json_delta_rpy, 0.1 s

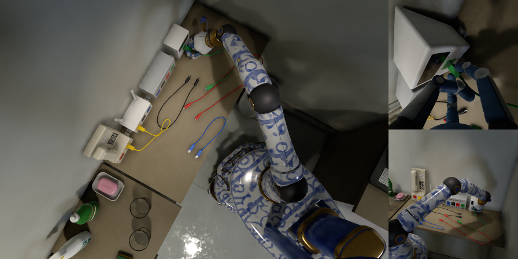R 738 -96 50, 46 38 -80, -73 -35 -58, 22, tips 0 29 102, 13 5 147, -14 4 147. Base. Camera 332 203 1360, 9 -7 -99, -64 -77 -1

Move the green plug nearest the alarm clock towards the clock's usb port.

{"arm": {"position": {"x": -0.1, "y": 0.7, "z": 0.8}, "rotation": {"roll": -1.3, "pitch": 0.4, "yaw": -0.4}, "grip": 0.05}}
